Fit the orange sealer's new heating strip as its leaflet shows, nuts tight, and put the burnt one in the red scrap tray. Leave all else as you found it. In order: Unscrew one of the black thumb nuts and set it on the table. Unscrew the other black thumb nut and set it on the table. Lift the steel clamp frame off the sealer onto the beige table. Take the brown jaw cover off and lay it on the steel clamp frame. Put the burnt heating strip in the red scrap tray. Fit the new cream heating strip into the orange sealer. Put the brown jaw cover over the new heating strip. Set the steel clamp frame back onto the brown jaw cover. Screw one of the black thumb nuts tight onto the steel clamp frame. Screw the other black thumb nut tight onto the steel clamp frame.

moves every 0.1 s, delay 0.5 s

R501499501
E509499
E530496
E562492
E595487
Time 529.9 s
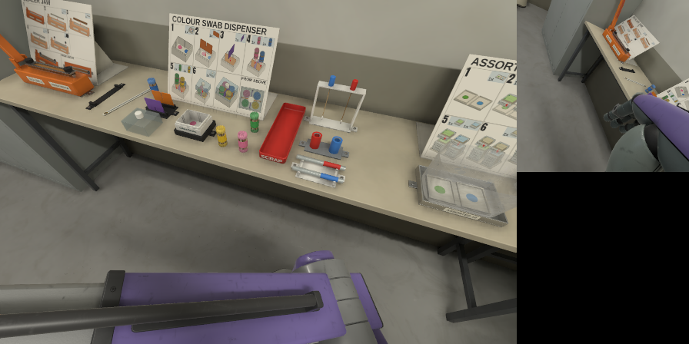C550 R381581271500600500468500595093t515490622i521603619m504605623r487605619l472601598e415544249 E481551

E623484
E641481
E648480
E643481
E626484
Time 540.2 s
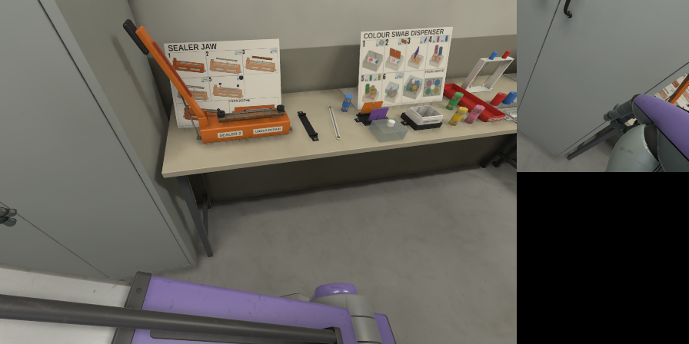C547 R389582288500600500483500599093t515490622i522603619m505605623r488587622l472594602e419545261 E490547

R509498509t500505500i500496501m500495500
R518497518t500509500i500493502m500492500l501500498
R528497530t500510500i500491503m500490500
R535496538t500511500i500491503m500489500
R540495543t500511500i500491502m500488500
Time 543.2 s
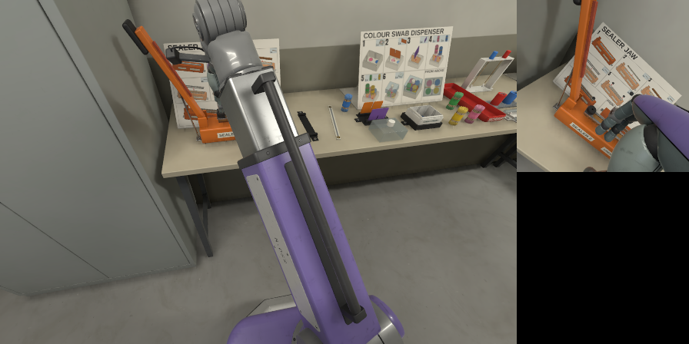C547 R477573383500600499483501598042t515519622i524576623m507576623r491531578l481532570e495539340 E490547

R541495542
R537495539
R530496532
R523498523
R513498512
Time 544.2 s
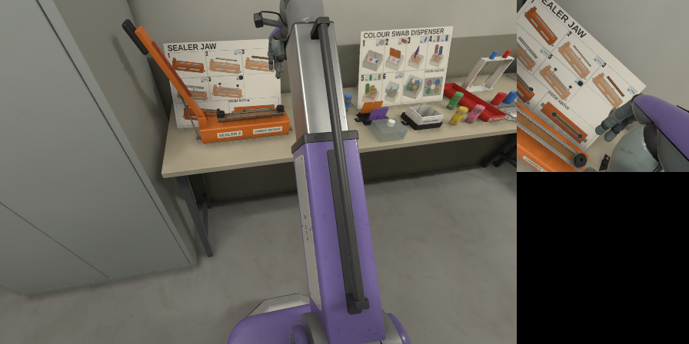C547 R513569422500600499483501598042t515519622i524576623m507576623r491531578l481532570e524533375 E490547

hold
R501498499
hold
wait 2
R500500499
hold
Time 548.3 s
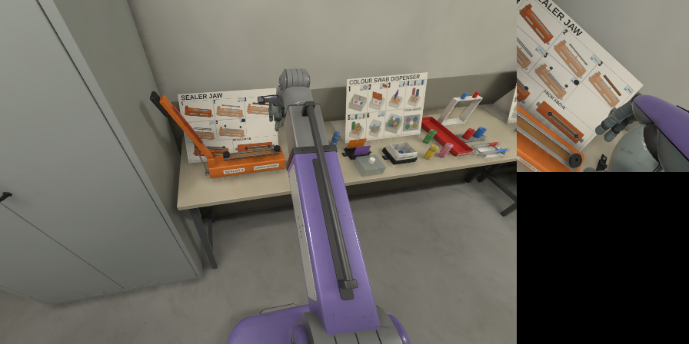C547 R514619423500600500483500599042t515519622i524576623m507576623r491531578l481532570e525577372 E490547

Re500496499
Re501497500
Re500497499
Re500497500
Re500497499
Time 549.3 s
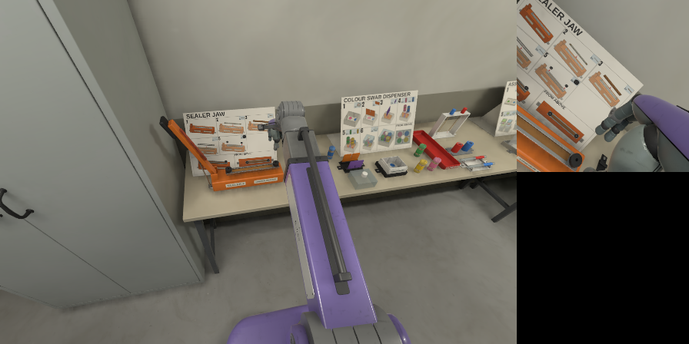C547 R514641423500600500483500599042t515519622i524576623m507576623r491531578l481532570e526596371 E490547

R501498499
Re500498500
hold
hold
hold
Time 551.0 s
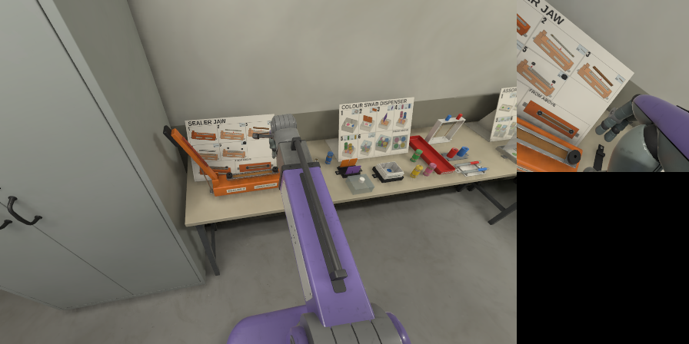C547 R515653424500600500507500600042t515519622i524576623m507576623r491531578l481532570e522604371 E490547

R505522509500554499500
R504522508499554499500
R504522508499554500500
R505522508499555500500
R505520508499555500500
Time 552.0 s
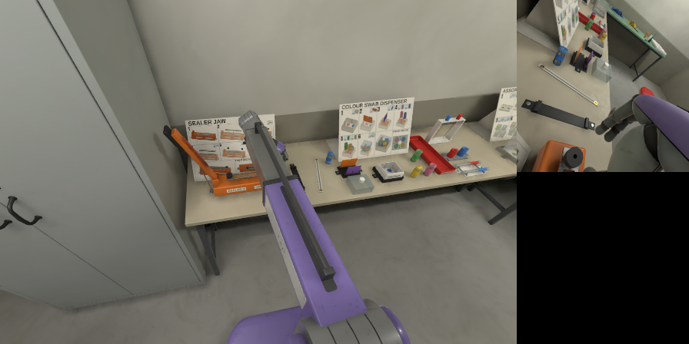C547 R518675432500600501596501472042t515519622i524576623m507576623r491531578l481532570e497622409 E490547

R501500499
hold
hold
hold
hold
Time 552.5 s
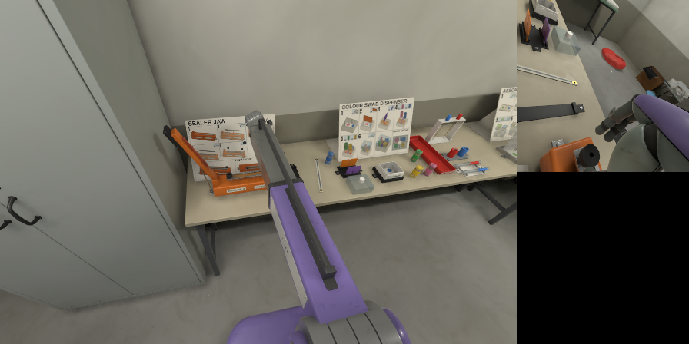C547 R519683434500600500577500436042t515519622i524576623m507576623r491531578l481532570e501630424 E490547

hold
R501504499t500503500i500496500m500497501
R501510498t500506499m500498500l501500500
R500514498500501500500t501518495i499490498m499492498r501499496l501500498
R500512498t500501500i500499500m500498500r500500499l501500500
R501507499
Rt499492502
R501500499
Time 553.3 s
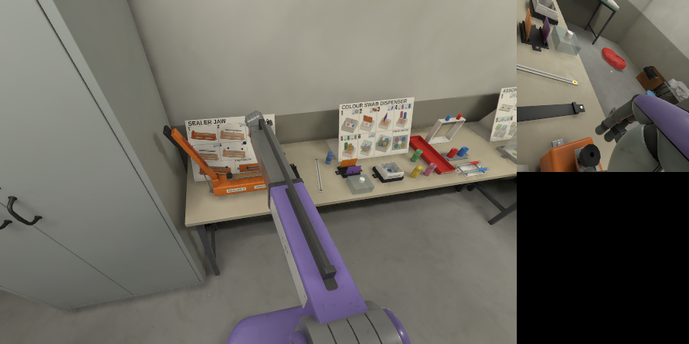C547 R519683434500600500577500436041t515519622i524576623m507576623r491531578l481532570e501631424 E490547

Rt500499500
hold
hold
R501499499500499500500t500504500i500495500m500496500
R501499499500498500500t500505500i500493500m500494500
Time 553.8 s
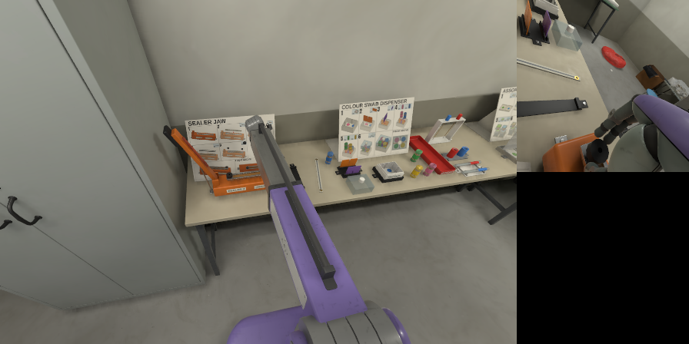C547 R519689434500600500577500436034t515523622i524572623m506572623r491531578l482532570e501635424 E490547

R501499499500497500500t500505500i500493500
R501498499500497500500t500504500i500493500m500494500
R501498499500497500500t500504500i500493499m500494500
R501499499500497500500t500501500i500497500m500499500
R500499499500497500500t501510497i499494499m500496498r500500498l501500500
R500499499501495500500t502519493i498490498m499492496r500499496l501500497
R500499499501492500500t502524490i498486496m499488494l502499496
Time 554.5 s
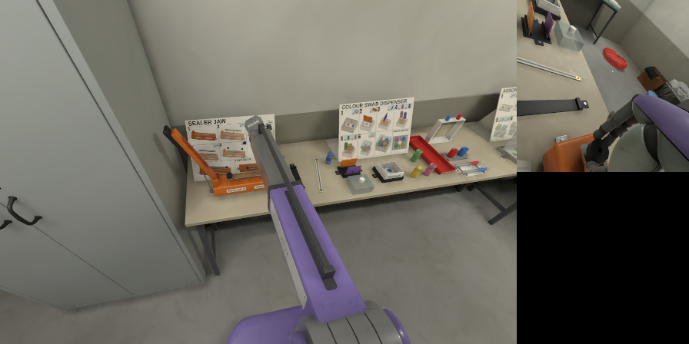C547 R519689434500600500578500437026t515526622i524567623m506567623r491531578l482532570e501636424 E490547

R501499499500488500500t502523491r500499496
R501498499500481500500t502524491i498485496m500488495r500499496l502500496
R501498499500472500500r500499496l501499496
R501498499500457500500r500499496
R501499499500443500500r500499496l501499496
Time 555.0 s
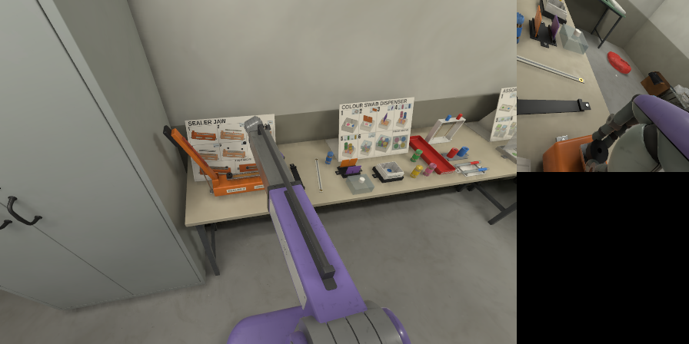C547 R519689434500600500581500442021t515528622i524564623m506565623r491531577l482532569e500636422 E490547

R501499499501436501500r500499496
R500498499501435500500
R500498499501434500500r500499496l500501498
R500499499501434500500
R501499499501435501500r500500496
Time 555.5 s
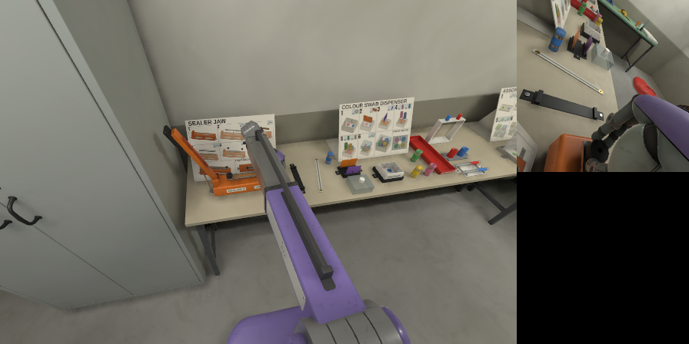C547 R519689434500600500598500478020t515529622i525563623m506564622r491530572l483530562e498635412 E490547

R501499499501437501500
R501499499501440501500
R501499499501442501500r500500497l500500499
R501499499500442502500
R501499499500439502500
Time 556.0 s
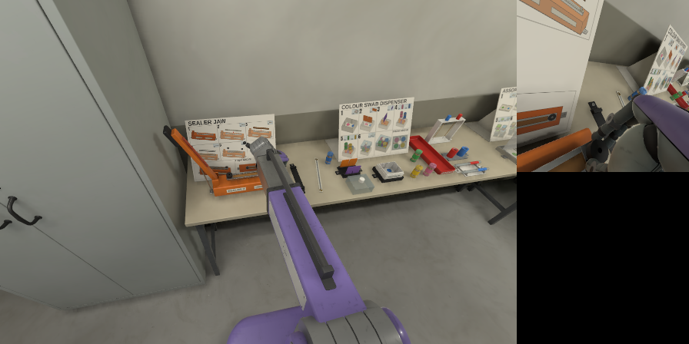C547 R519689434500600499565501576020t515529622i525563623m506564622r492528567l483530558e509635386 E490547

R501498499500436502500
R501498499500435502500
R501499499499434502500
R501498500499433501500
R501498500499433501500
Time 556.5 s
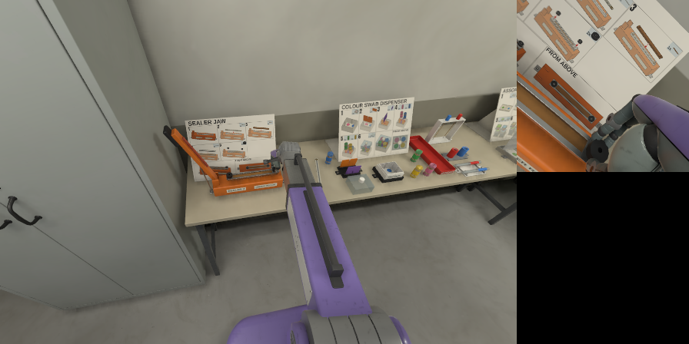C547 R519689434501600499470501595020t515529622i525564623m506565623r492528565l483531556e532635384 E490547

R501498499498433501500
R501498499498433500500
R501498500498434500500
R501498500498444500500
R501498500498468500500
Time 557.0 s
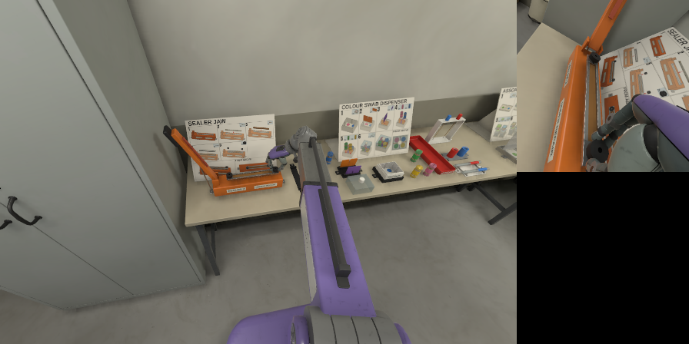C547 R519689434501600501402501518020t515529622i525564623m506564623r492528564l483531556e545635407 E490547

hold
R501498499499498500500
hold
hold
R501498499500502500500t502519493i497488497m500491497
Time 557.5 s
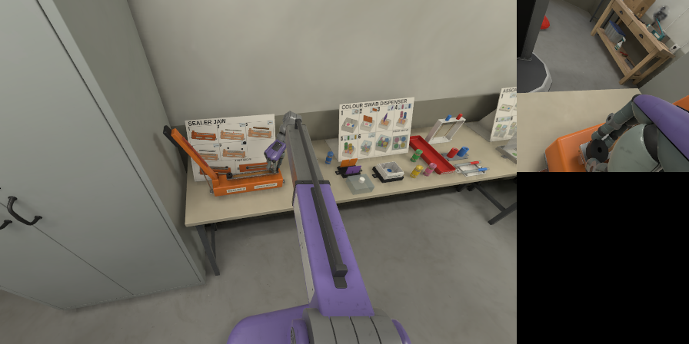C547 R519688434500600501437501422020t515529622i525564623m506565623r492528564l483531556e534635432 E490547

R501498499500505500500t500508498i499495499m500496499r500500499
R501498499500510500500t500499500i500501500m500501500r500501500
R501498499500517500500r499500500
R501499499500534500500t501499500i500501500r499500500
R500499499500550500500i500501500m500500499r500500499
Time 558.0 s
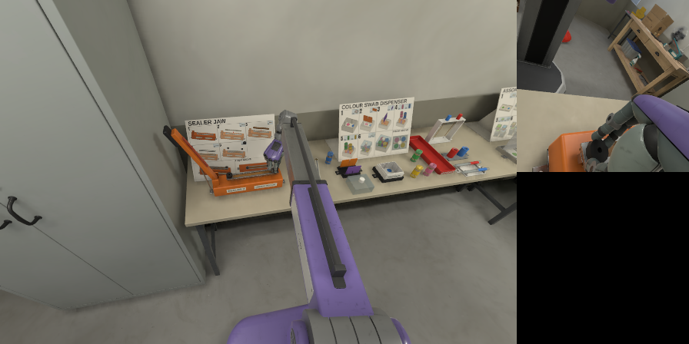C547 R519688434500600500446500416020t516529622i525564623m506564623r492528564l483531556e532635434 E490547

R500499499500561500500t501498500i500502500m500502500r500500499
R500499499501564500500t501494500i499507500m500506500r500500503l500500502
R501499499501564501500t500493500i499508500m500508500l500500505
R501498499501563501500t500496500m500505500r500502509l500501510
R501498499501564500500l500500507
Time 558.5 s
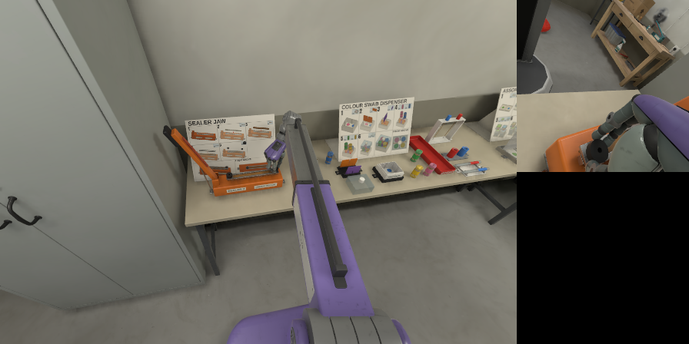C547 R519688434500600500427500432024t515527622i525566623m507567623r491528565l483531556e537635430 E490547

R501499499501563500500r500501505l500500506
R504499501501564500500r500501503l500500505
R509499503502564499500r500501503
R513498497502563499500i499500500r500501503
R515498488502558499500l500501502
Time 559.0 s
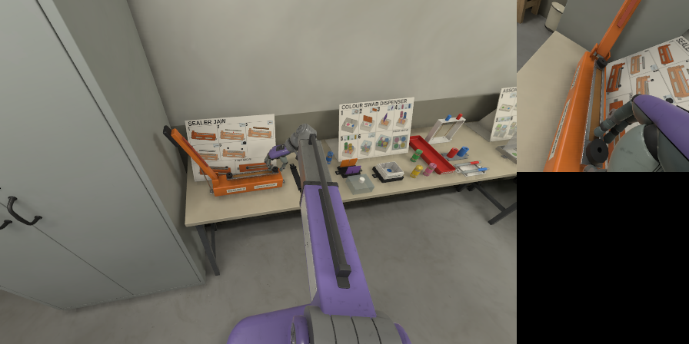C547 R519688434500600499404500528038t515521622i524573623m507574623r492529569l482531560e545635405 E490547

R508498484502539499500l500501502
R499498485501517499500
R494499492500486499500l500501502
R494500498500461499500l500501501
R494500501500445500500i501494500
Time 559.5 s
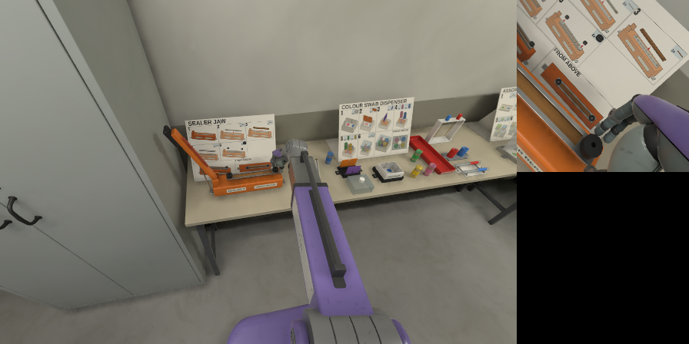C547 R522689434499600498478501598038t515521622i524574623m507574623r492531577l482531568e533634384 E490547

R494499499500438500500i501489500
R496499495500434501500i501485499
R499499491500433501500i501484499
R498499490500448501500i500485499m501490499
R492499494500472501500i500493499m501487498
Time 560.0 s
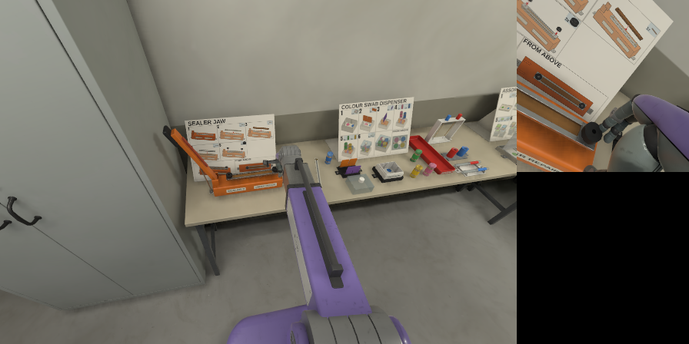C547 R523688430500600500490500599042t515521622i522583623m507574623r492531578l482532570e531634377 E490547

R489500503499505501500i500503501m500487498
R490500514499537500500i500506501m500491498
R499499519500557500500i500506501m500499500
R511498517501564500500i500503500m500501500
R519498507501564500500m500504501
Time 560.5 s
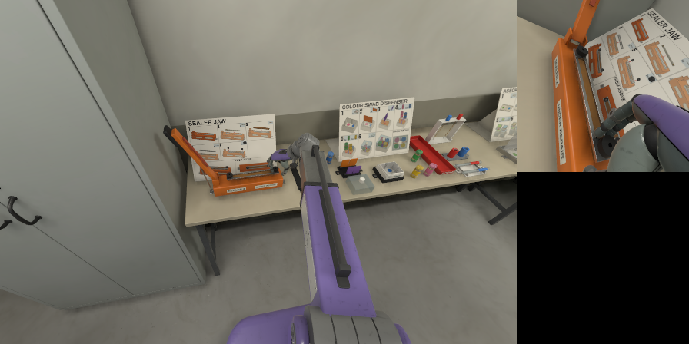C547 R521688428501600500411500546040t515521622i524569622m506582624r492531578l482532570e546634394 E490547

R520499494501562500500
R513498486502549499500
R504498483502529499500m500501500
R496498488501501499500
R494499495500473499500
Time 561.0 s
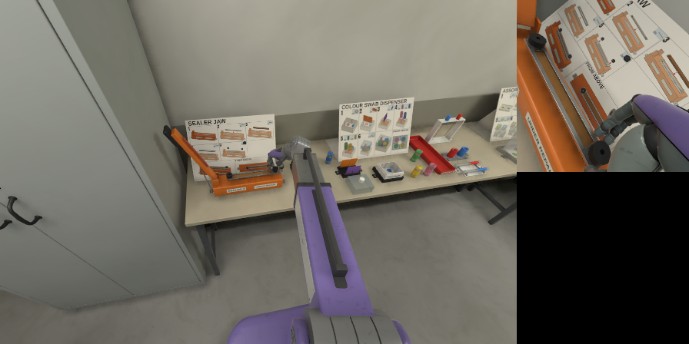C547 R519688434500600498448501586036t515521622i524573623m507570622r492531578l482532570e537634388 E490547

R494500500500452499500
R494499500500440500500i501491500
R495499497500435500500i501487500
R497499493500433501500i501484499
R499499490500439501500i499484499m501493499
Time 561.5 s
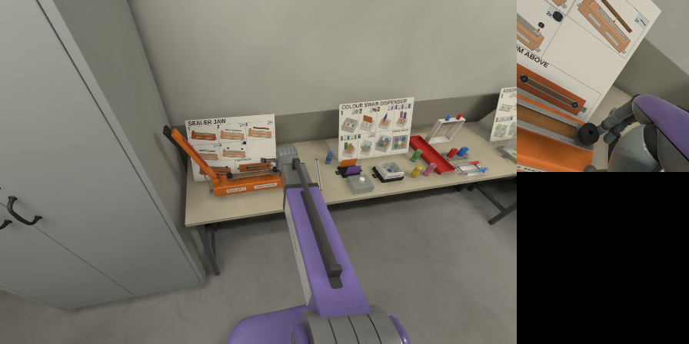C547 R524688430499600500510500600040t515521622i524578623m507574623r492531578l482532570e527634377 E490547

R496499492500460501500m501489498
R491499497499487501500i499500500m500487498
R488499508499521501500i500505501m500489498
R493499518499548500500i500506501
R505499519500562500500i500504500
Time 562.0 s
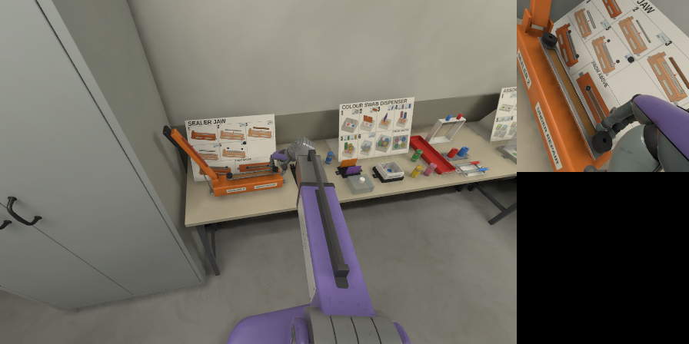C547 R521688429501600500427501568044t515521622i525577623m506583624r492531578l482532570e543634388 E490547

R516499513501564500500i500502500m500500499
R520498500502562500500m500504501
R518498489502558499500m500505501
R509497484502540499500
R499498485501516499500
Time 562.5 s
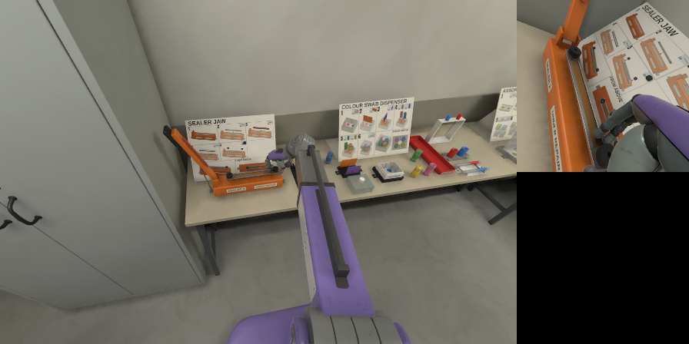C547 R517688431500600499424501565035t515521622i524572623m506570622r492531578l482532570e540634392 E490547

R495499492500486499500
R494500498500461499500
R494499501500445500500i501494500
R494499499500437500500i501489500
R497499495500434501500i501485499
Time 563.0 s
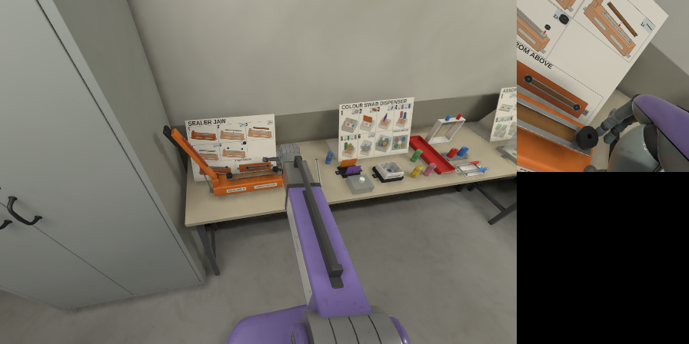C547 R524688431499600500509500600037t515521622i524574623m506573623r492531578l482532570e528634378 E490547

R499499491500433501500i501484499
R498499491500448502500i500486499m501491499
R493499494500472501500i500493499m501487498
R489499503499505501500i500503500m501488498
R489499514499536500500i500506501m500491498
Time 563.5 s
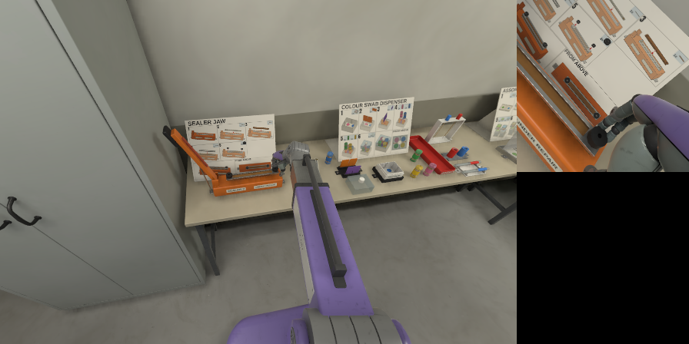C547 R522688430501600499453501588045t515521622i523584623m505578623r492531578l482532570e538634382 E490547

R496499517500557500500m500498500
R505499512501564500500m499501500
R508498505502550501500m500504501
R505498502502527500500
hold
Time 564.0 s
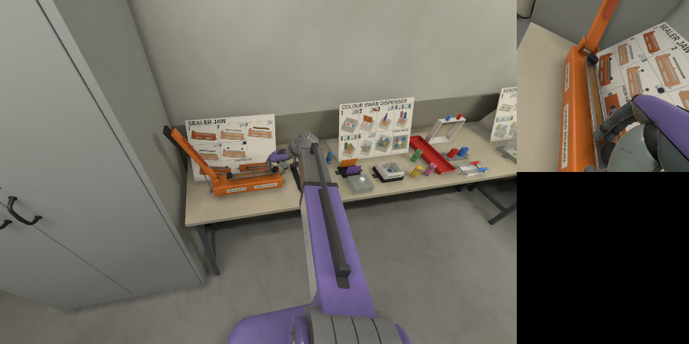C547 R519688428500600500410500543034t515521622i524568622m507573623r492531578l482532570e544634395 E490547

Rm500501500
hold
hold
R511500495500523500500
R521500491500544500500
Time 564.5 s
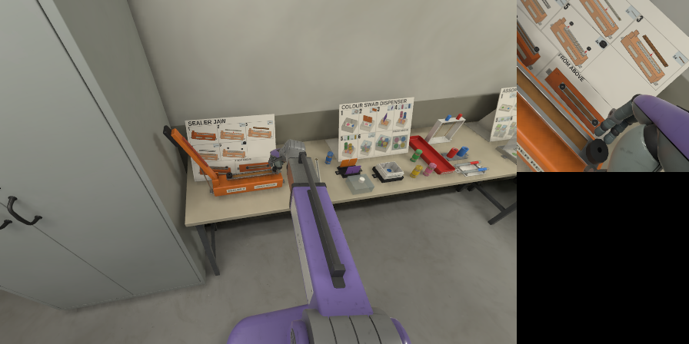C547 R519688434499600500469500595037t515521622i524573623m506573623r492531578l482532570e533634384 E490547

R515498487501539500500
R503498487501517500500i499500500
R495499492500486500500
R494500498499462500500
R494499501500445500500i501493499
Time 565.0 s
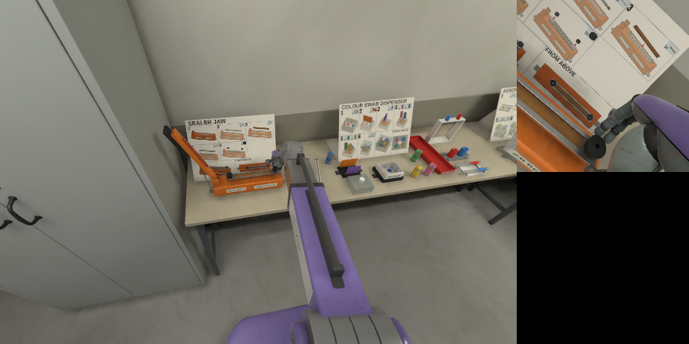C547 R522688433500600499487501599038t515521622i524574623m506574623r492531578l482532570e531634382 E490547

R494499499500437500500i501489499
R497499495500434500500i501485499
R499499491500434501500i500484499
R498499490500448502500i500486499m501491499
R493499494500472502500m501487498
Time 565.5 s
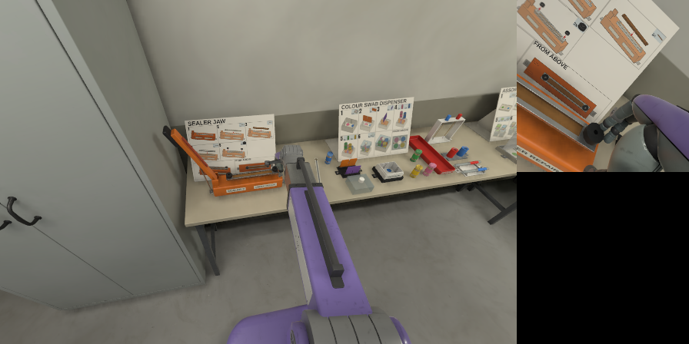C547 R523688430500600499482501598043t515521622i522584623m506574623r492531578l482532570e531634377 E490547

R489499503499506501500i500503501m501488498
R490499514499537500500i500506501m500491498
R499499519500556500500i500506501m500499500
R511499518501564500500
R519498507501563500500m500504501
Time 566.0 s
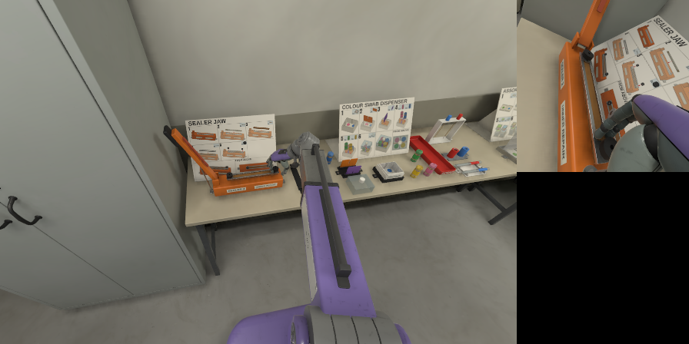C547 R520688428500600500409500541038t515521622i524568622m506579624r492531578l482532570e546634394 E490547

R520498494501562500500i500501500
R514497485502550499500
R504498483502529499500
R496499488501501499500
R494500495500472499500
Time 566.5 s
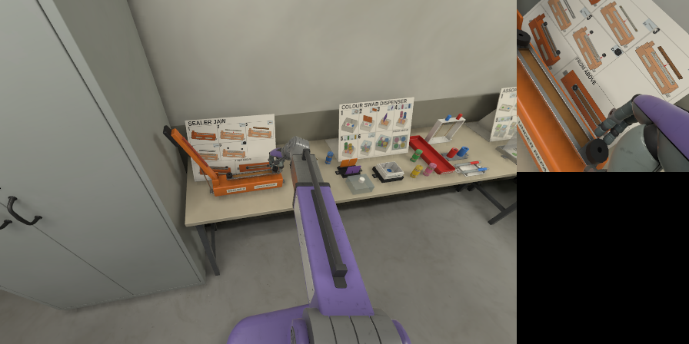C547 R520688434500600498458501591036t515521622i524573623m507571622r492531578l482532570e537634388 E490547

R494499500499452499500i500496500
R494499500500441500500i501491500
R495499497500436501500i501487500
R497499493500433501500i501484500
R498499490500438501500i500484499m501493499
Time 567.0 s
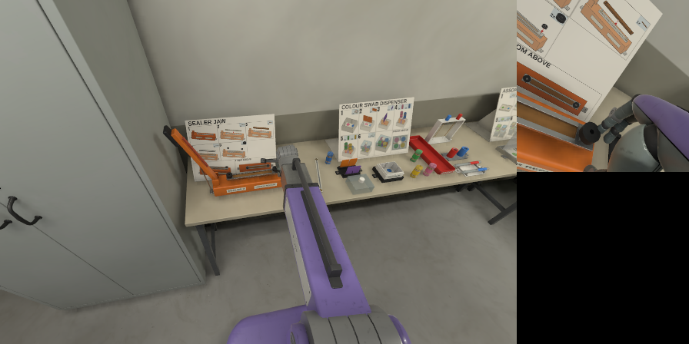C547 R523688429500600500505500600040t515521622i523579623m507573623r492531578l482532570e527634376 E490547

R496499492500460501500i499489498m501489498
R491499498499488501500i499500500m500487498
R489499509499522501500i500505501m500489498
R492499517499547501500i500507501
R501499515500560500500
